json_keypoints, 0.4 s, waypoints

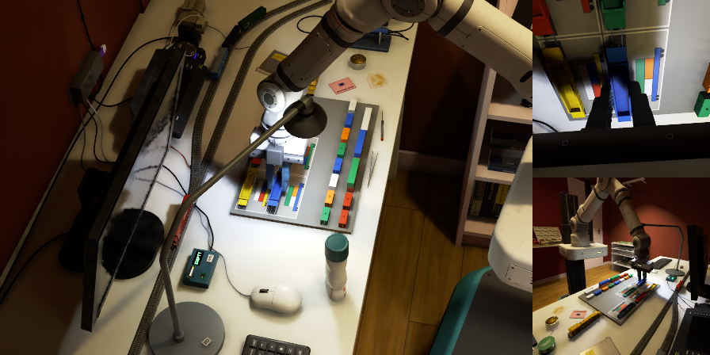R 618 128 39, -5 20 -98, -98 -21 0, 19. Base. Camera 68 1209 1421, 31 -59 -75, -90 -43 -4
{"arm": {"points": [624.0, 103.1, 156.6, 637.2, 131.7, 39.2, 599.6, 123.5, 39.3]}, "base": [0.0, 0.0, 0.000]}

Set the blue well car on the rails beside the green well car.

{"arm": {"points": [623.2, 103.3, 150.5, 635.6, 131.8, 33.2, 600.7, 124.3, 33.1]}}
